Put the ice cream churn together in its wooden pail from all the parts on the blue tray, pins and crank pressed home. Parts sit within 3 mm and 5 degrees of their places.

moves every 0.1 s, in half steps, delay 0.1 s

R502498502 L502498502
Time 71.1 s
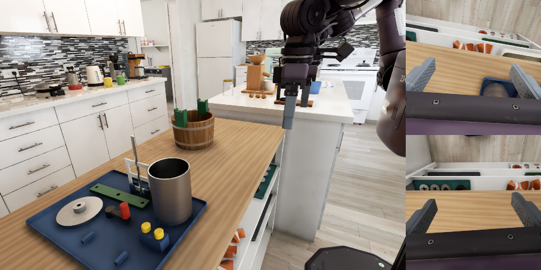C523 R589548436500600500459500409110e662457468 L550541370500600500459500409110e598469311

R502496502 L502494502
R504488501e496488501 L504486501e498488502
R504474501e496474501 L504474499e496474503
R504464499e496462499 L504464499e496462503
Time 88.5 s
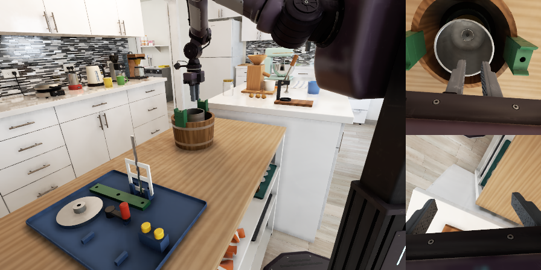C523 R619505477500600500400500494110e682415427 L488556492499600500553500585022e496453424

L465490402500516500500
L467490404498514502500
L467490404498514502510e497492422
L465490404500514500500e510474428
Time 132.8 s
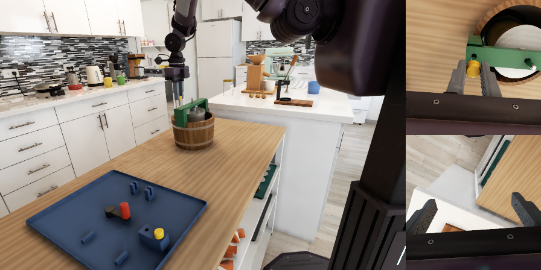C523 R619503476500600500400500494110e682413427 L473548470499600500548500588020e499439408

L502522500
L502524498
L501522496
L504520497
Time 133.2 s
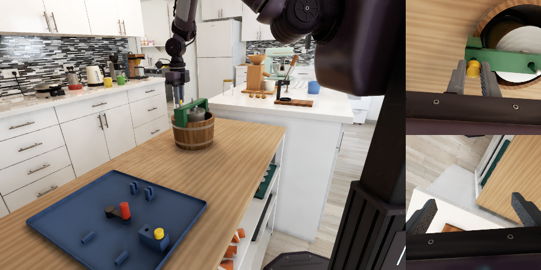C523 R619504477500600500400500494110e682413427 L473553470499600499548501588020e497441409

L502524498
L502524498
L502528498
L502528498
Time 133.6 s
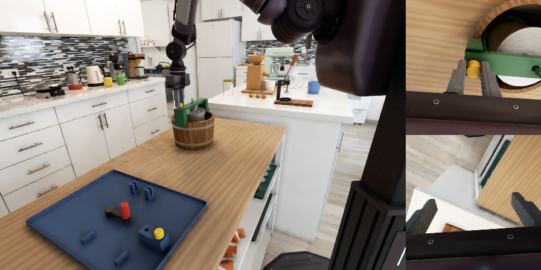C523 R619503476500600500400500494110e682413427 L473557470499600500548501588020e496443411

L502520498
L502518498
L502506498
L502496498
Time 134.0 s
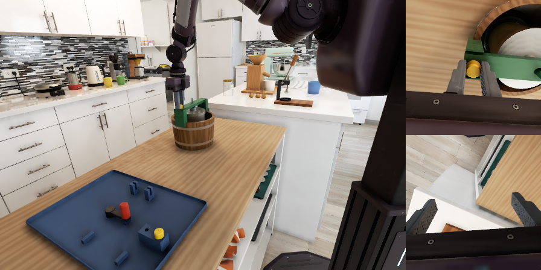C523 R619503476500600500400500494110e681413427 L473558470499600500548501588020e496445412

L504492497
L504492497502500500500
hold
hold
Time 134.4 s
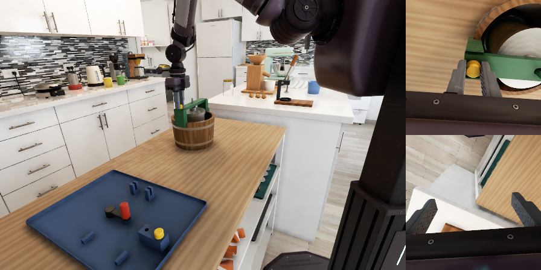C523 R618504477500600500400500494110e682413427 L473558470500600500548500588020e496444410

L504496497
hold
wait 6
L504498497500500500524
hold
